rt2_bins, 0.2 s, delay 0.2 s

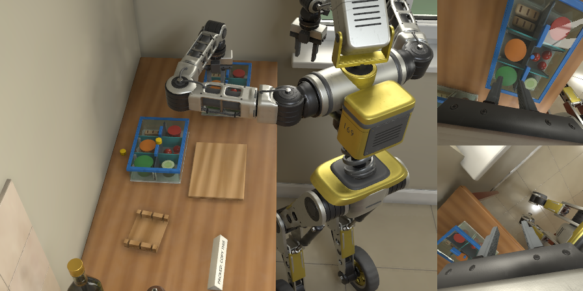R 353 -47 171, 0 0 -100, -83 -55 0, 48. L 431 257 108, 0 0 -100, -44 -90 0, 31. Base. Camera -888 872 1305, 63 -30 -72, -44 -90 -2

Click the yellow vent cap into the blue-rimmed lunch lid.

0 128 128 128 128 128 128 144 120 165 129 128 128 151 180 128 128 128
